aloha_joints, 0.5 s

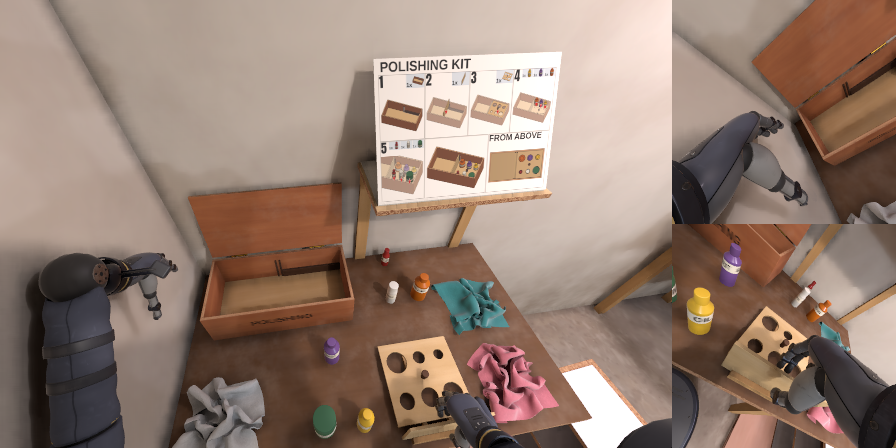R joints -53 12 6 124 10 -35 4, 218 -279 98, 0 0 -100, 100 -2 0, 30, tips 15 24 124, 24 68 125, 7 69 125, -10 40 66, -21 39 60. L joints 15 13 8 113 15 -93 -2, 528 306 303, 0 0 -100, -100 0 0, 96, tips 15 12 123, 21 -106 124, 4 -106 125, -13 -107 122, -28 -104 102. Torso joints 919. Base. Head -10 44. Camera 131 -14 834, 71 -12 -70, -17 -99 0
[0.267, 0.228, 0.148, 1.977, 0.266, -1.621, -0.043, 1.00, 0.015, 0.012, 0.123, 0.021, -0.106, 0.124, 0.004, -0.106, 0.125, -0.013, -0.107, 0.122, -0.028, -0.104, 0.102, -0.925, 0.206, 0.112, 2.166, 0.178, -0.603, 0.070, 0.31, 0.015, 0.024, 0.124, 0.024, 0.068, 0.125, 0.007, 0.069, 0.125, -0.010, 0.040, 0.066, -0.021, 0.039, 0.060, 0.919, 0.000, 0.000, 0.000, -0.166, 0.770]

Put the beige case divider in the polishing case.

[0.267, 0.229, 0.148, 1.977, 0.266, -1.620, -0.043, 1.00, 0.015, 0.012, 0.123, 0.021, -0.106, 0.124, 0.004, -0.106, 0.125, -0.013, -0.107, 0.122, -0.028, -0.104, 0.102, -0.912, 0.204, 0.106, 2.132, 0.175, -0.580, 0.066, 0.31, 0.015, 0.024, 0.124, 0.023, 0.069, 0.125, 0.006, 0.069, 0.125, -0.010, 0.040, 0.066, -0.021, 0.039, 0.060, 0.919, 0.000, 0.000, 0.000, -0.166, 0.770]
